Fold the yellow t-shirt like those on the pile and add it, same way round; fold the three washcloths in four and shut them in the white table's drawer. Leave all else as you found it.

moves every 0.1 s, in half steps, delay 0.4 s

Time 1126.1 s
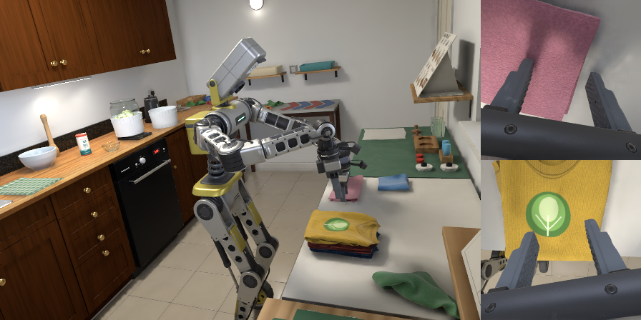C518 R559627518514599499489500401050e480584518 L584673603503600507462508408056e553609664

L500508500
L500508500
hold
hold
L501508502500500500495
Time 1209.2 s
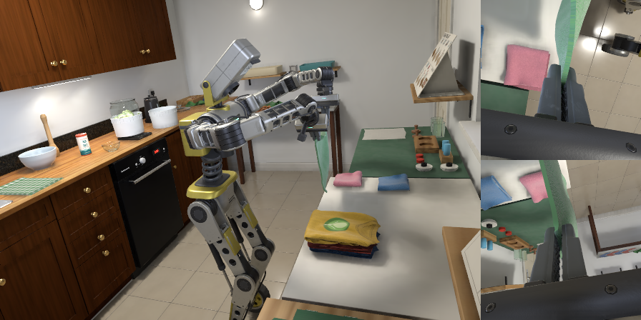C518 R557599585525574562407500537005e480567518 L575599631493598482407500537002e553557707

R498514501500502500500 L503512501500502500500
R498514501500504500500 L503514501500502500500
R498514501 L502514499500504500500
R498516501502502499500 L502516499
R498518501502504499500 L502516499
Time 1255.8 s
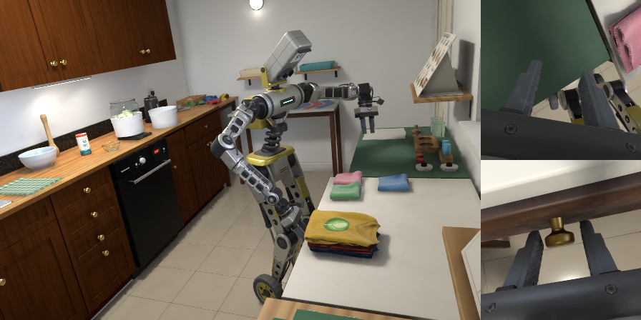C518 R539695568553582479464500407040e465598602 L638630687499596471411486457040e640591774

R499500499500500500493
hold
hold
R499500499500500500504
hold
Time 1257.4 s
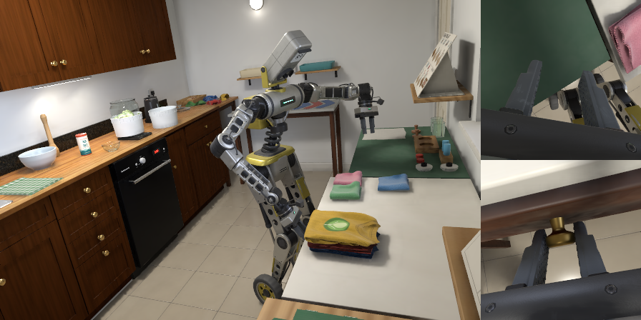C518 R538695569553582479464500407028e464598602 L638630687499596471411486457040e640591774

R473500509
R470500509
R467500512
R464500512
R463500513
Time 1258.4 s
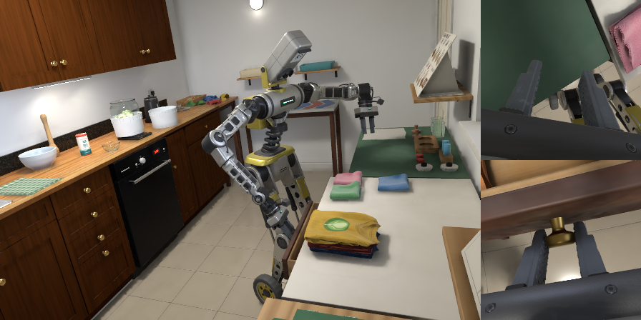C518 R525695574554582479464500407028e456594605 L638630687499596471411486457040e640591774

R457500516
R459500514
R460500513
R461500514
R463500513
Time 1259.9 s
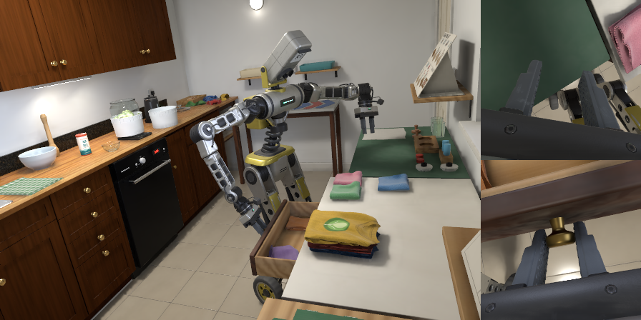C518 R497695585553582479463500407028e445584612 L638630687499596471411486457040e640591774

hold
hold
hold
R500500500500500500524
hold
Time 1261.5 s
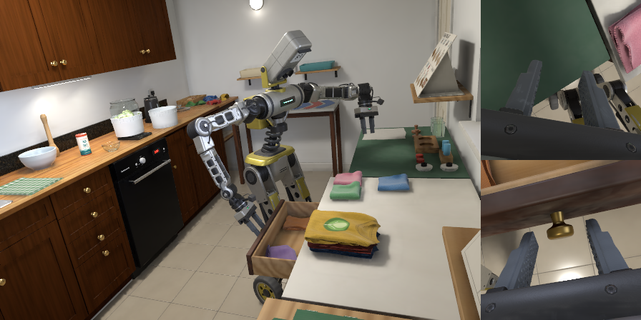C518 R492692587553582479463500407052e442580614 L638630687499596471411486457040e640591774

R493460493504500510500
R502460487505500511500
R508466482505500511500
R513470479505500511500
R518470478507500513500e555454471
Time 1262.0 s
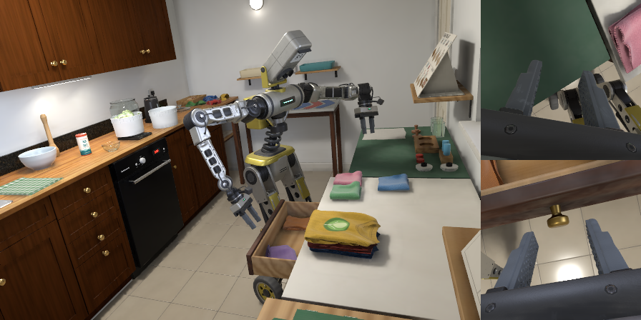C518 R488682587548585481463500407052e439571617 L638630687499596471411486457040e640591774

R522472474507500516500e568456467
R525478468505500517500e583458463
R529488467505500517500e593468462
R532496467505500517500e597480463
R532502470505500517500e597490469
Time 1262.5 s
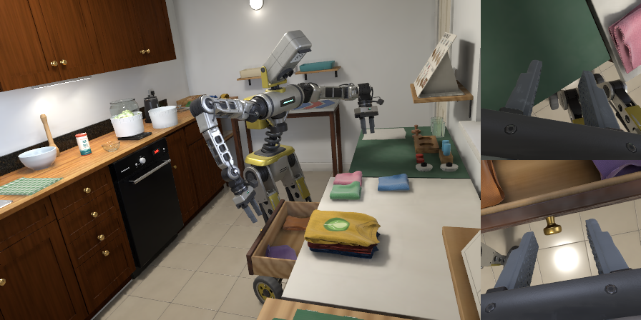C518 R491673582538592485463500407052e450558611 L638630687499596471411486457040e640592774

R533506471504502516500
R532510473505502514500
R530510474504500513500
R529512478502500511500
R527514480502500511500
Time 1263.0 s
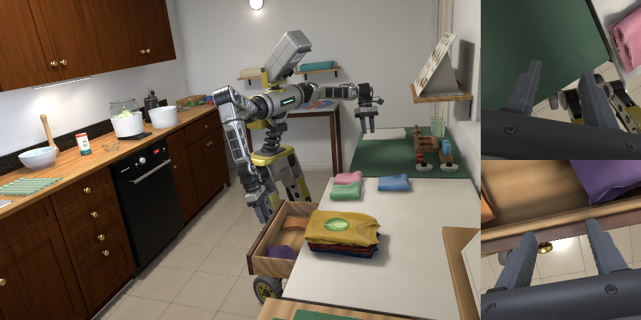C518 R499672573522597490464499407052e474550601 L638630687499596471411486457040e640591774

R523516481501500510500
R522516485501500507500e541520497
R520516486501500507500e530522497
R517516486501500507500e526520498
R512510492
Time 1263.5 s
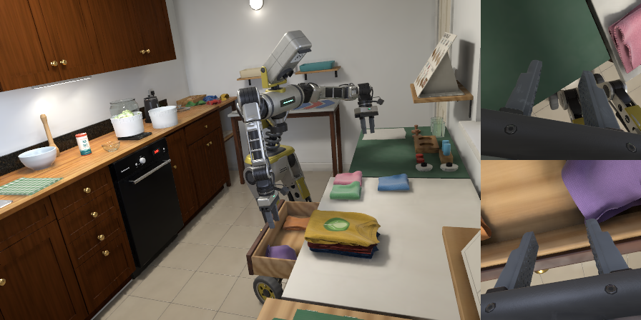C518 R507675566510599494463498407052e497553597 L638630687499596471411486457040e640592774

R503504497
hold
hold
hold
hold
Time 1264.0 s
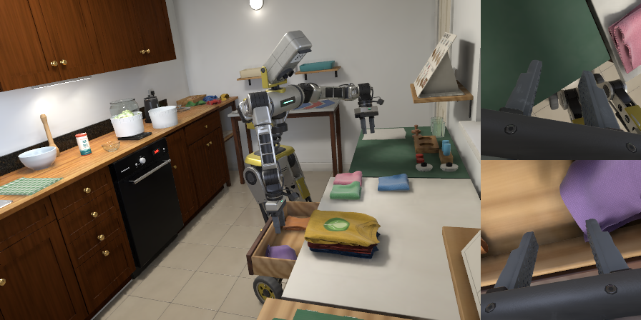C518 R511679563505600495463497407052e505558597 L638630687499596471411486457040e640592774

hold
R499498499
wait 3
R499486499
R497470500e490472507
R497454500e481462509
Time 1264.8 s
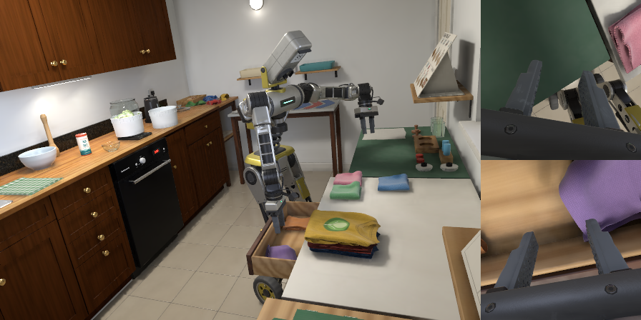C518 R511679563505600494463497407052e505558597 L638630687499596471411486457040e640592774

R494444497e477454513
R494432497e473446520
R493422498e470440526
R494416497e467440529
R493418496e465446530
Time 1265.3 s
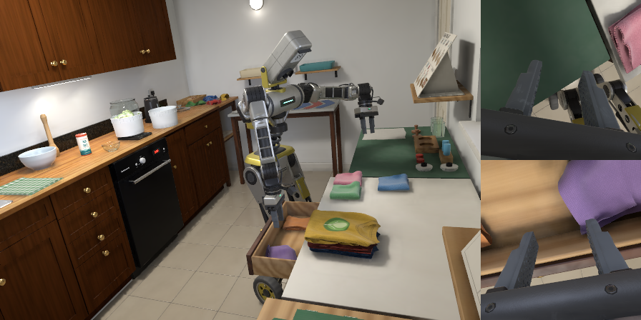C518 R510671563505600494463497407052e503553598 L638630687499596471411486457040e640592774

R492430497e464456529
R494440497501500501494e462468524
R496452498e465478519
R499464499e473484515
R499480499
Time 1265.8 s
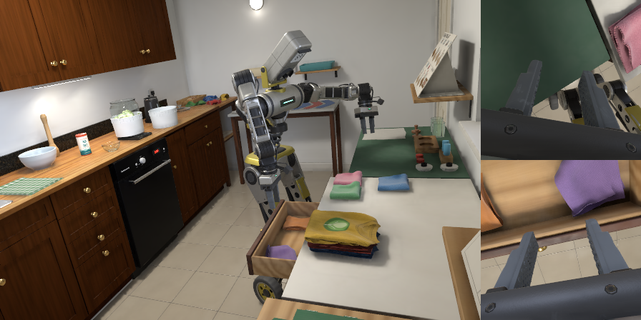C518 R509652562506600494463497407052e494538605 L638630687499596470411486457040e640592774

hold
hold
hold
hold
R501500499499500499500
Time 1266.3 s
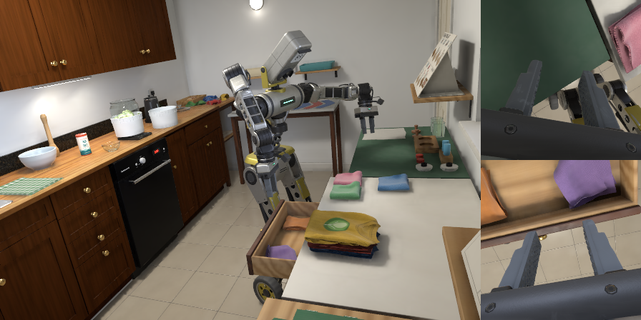C518 R508640562505600495463497407046e486532610 L638630687499596470411486457040e640592774

R503498497499500496500
R506496495498502489500
R509494489496504484500e479502501
R512492483495506480500e477502502
R513490476491508476500e466506502
R514486474490510471500e456510503
R512484469487510468500e450512506
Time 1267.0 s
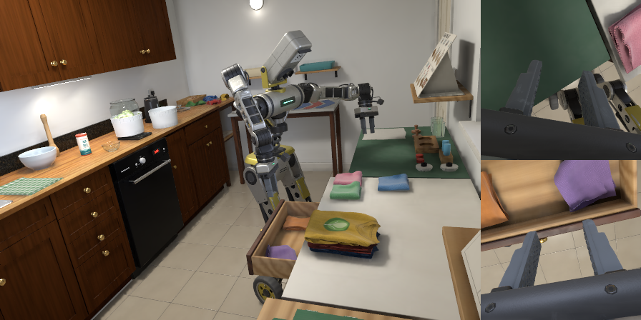C518 R508639561509599493462497407046e484532610 L638630687499596471411486457040e640592774

R511480462484514466500e445518505
R508480456483518464500e442524505
R503480451480520464500e439530505
R496480449480522464500e438538507
R490484449481526465500e438546507
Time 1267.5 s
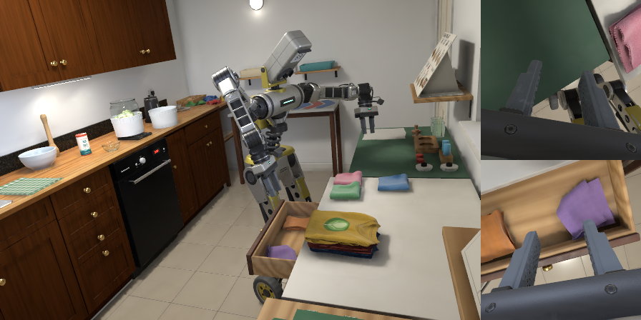C518 R512636555531594483455499411046e474534611 L638630687499596470411486457040e640592774

R485494449483530470500e439554505
R480506453487532474500e443560504
R480520461492534477500e449568504
R484534471498532480500e456574503
R486548485502526487500
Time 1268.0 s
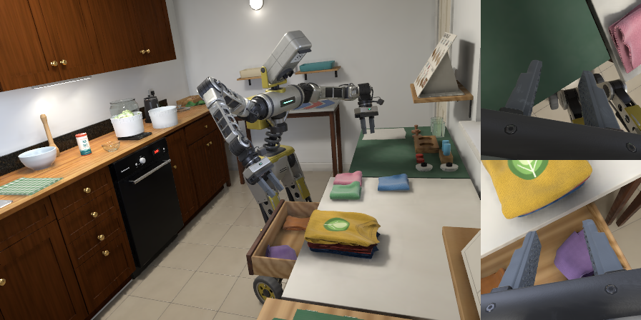C518 R512631541554574459438502422046e458543613 L638630687499596471411486457040e640592774

R479554495503516500500
R467550500500506511500e483540505
R458546502497498520500e481534509
R460546504498494524500e484530509
R472542505503498530500e491532503
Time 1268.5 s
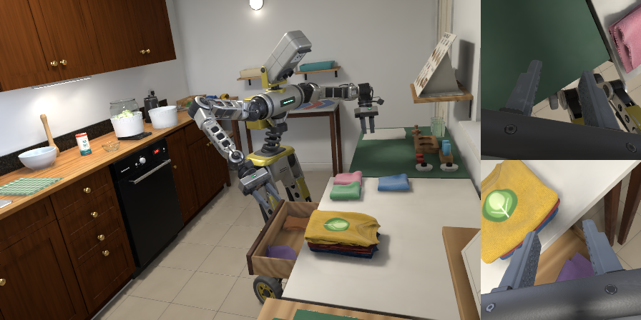C518 R507638532552561440419511442046e446561613 L638630687499596471411486457040e640592774

R483526502512504533500e497530497
R496508501515508530500e504524493
R510496502518510525500e509526489
R518492505519506520500e513528488
R513496507519498520500e515526486
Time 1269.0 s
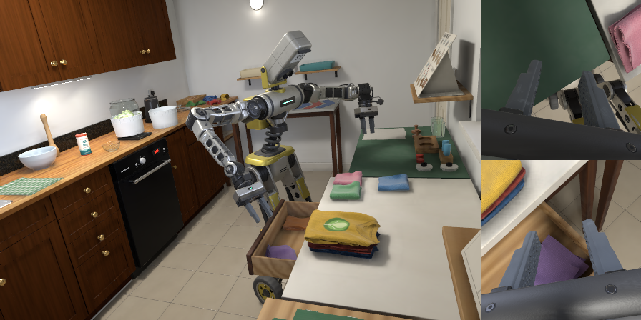C518 R497651533539570440418497443046e442571615 L638630687499596471411486457040e640592774

R500506514522490523500
R497508520522482523500
R499504523521478522500
R502500523522478520500e517514486
R505494523522478518500e520502484 Le500494503
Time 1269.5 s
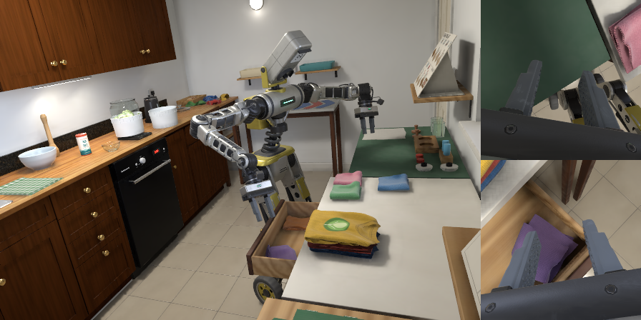C518 R499651535519585452418487445046e444578612 L638630687499596471411486457040e640592774

R508490523519476515500e519500485
R508484523519474512500e517500486 Le501502501
R508484523519476512500e516500485
R507480519517478509500e516498488
R508480517515480508500e513496490
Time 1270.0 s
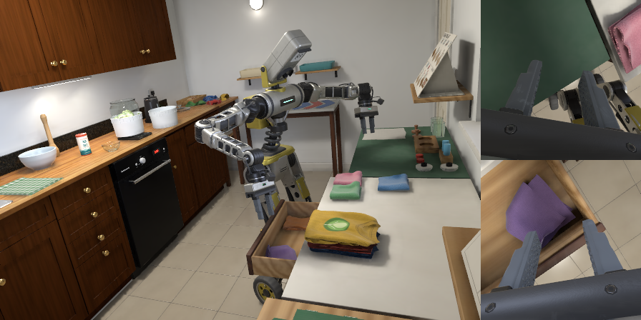C518 R500652540508596473433486427046e449582608 L638630687499596470411486457040e640591774

R505480517514482506500e513496490
R505482514511484506500e510494490
R504486510510486505500
R504486507507490502500
R503490506504492502500
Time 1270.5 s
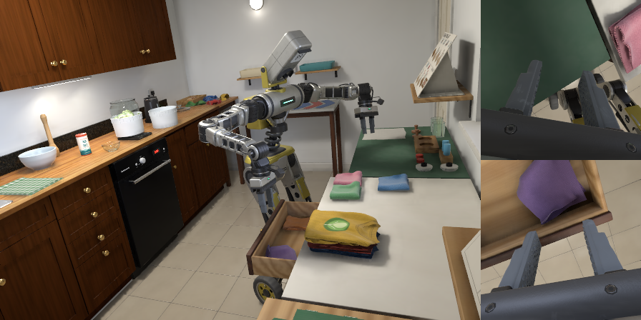C518 R502647546503600491452493413046e453581605 L638630687499596471411486457040e640591774

R501494504504496502500
R500498503
R501500501500500500500
R500500500
hold
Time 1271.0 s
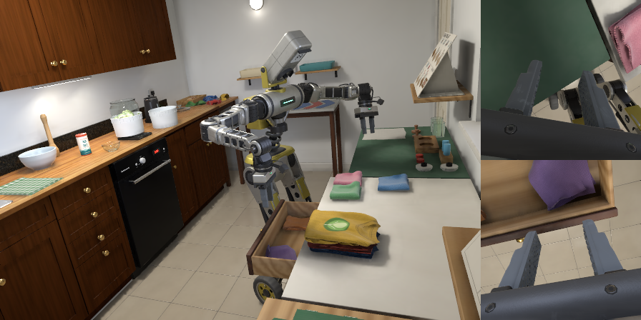C518 R503643549500600499463499407046e455580604 L638630687499596471411486457040e640591774

hold
R499510501501500501500
R500526503501500504500
R498544504503500506500
R498556504503500509500
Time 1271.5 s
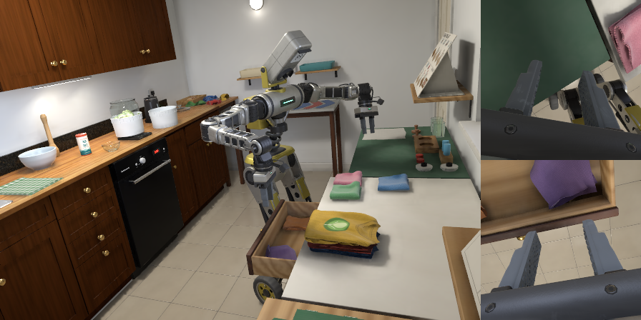C518 R503642549500600500463500407046e456580604 L638630687499596471411486457040e640591774

R497570506503500509500
R497582506504500510500
R496590507504500513500e536520486
R497590508504500513500e540524484
R496582507504500510500e540528487
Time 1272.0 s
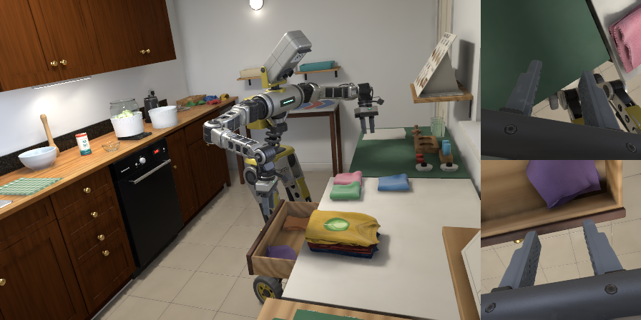C518 R503653550495600502463500407046e458582602 L638630687499596471411486457040e640591774

R497572506504500510500
R497558506503500509500
R498546504
R499528501500500503500
R500512500
